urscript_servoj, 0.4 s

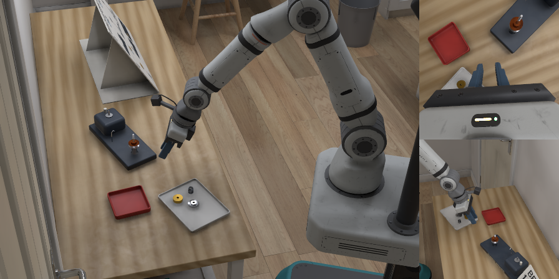R joints -7 21 120 0 14 0, 590 61 99, 42 5 -91, 11 -99 0, 25. Torso joints 437. Camera 166 1500 1356, 16 -76 -63, -98 -21 1
servoj([-0.1151, 0.3694, 2.0986, 0.0016, 0.2421, 0.0016])
rq_move(196)
set_torso([0.437])

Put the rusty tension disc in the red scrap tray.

servoj([-0.0195, 0.5017, 1.8108, -0.0096, 0.3867, 0.0174])
